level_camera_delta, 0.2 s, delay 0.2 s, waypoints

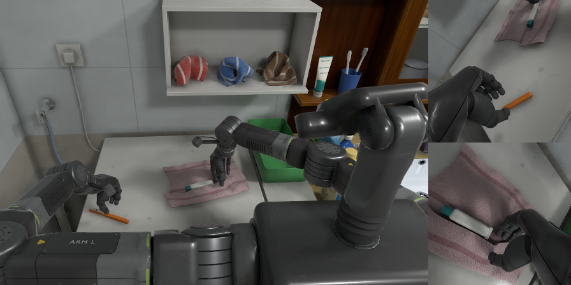R 42 757 843, 11 92 -37, -27 39 88, 34, tips 15 23 125, 21 72 125, 4 71 125, -12 72 121, -27 73 110. L -289 724 681, 0 100 0, -34 0 -94, 26, tips 15 -26 124, 21 -67 126, 4 -67 125, -13 -67 121, -27 -70 109. Base. Camera 786, 2 58 82, 100 -3 0

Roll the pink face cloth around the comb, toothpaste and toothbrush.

R500500497501499500501t500500500i500500500m500500500r500500500l500500500 L500500500500500500499t500500500i500500500m500499501r500500500l500500500 B500500500
